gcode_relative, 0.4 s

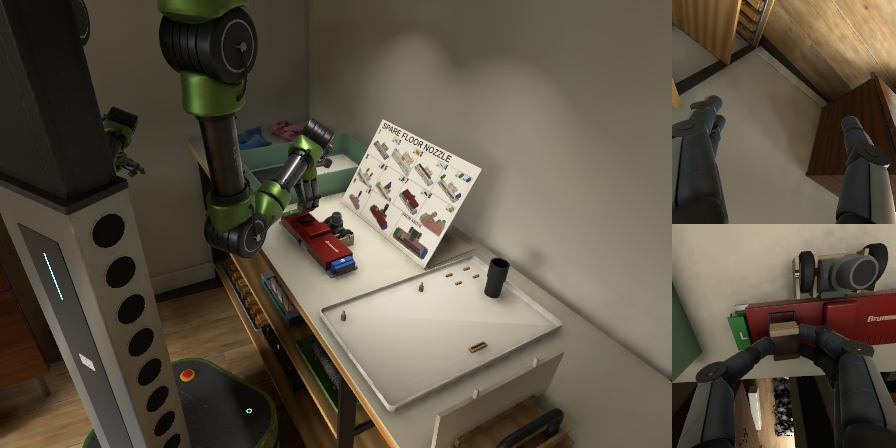R 455 -157 876, -2 -3 -100, -47 -88 3, 23, tips 0 -19 143, 12 21 146, -12 21 146. L 282 427 853, 33 35 -88, -94 6 -33, 126, tips 0 75 145, 12 -74 147, -12 -74 147. Base. Camera -496 -797 1529, 74 41 -53, 50 -86 2

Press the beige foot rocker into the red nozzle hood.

T1 G91 G1 X0.3 Y-0.1 Z-7.4 A0.0 B0.0 C0.0 S8.5
